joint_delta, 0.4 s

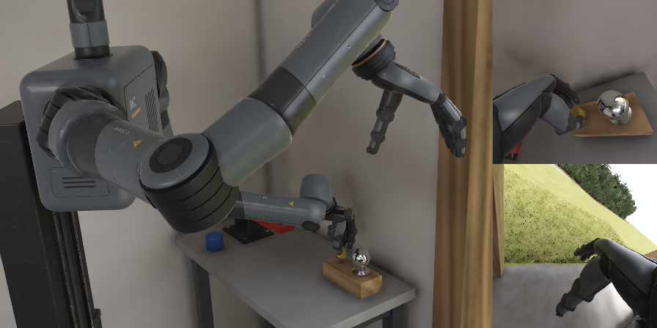R joints 63 62 -30 101 -117 92 -139, 584 -161 1413, 0 0 -100, 100 0 0, 96, tips 17 -13 122, 29 106 123, 6 107 125, -18 107 121. L joints -1 13 -6 84 -23 -68 73, 503 403 952, 0 1 -100, -51 -86 0, 27, tips 17 -28 123, 26 -71 125, 6 -71 124, -13 -40 66. Torso joints 927. Base. Camera 428 -1072 1713, -10 94 -33, 99 9 -7

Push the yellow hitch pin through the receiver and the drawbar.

L501498498483495514509510t500507501i500498500m500497501r500500500 B500500500
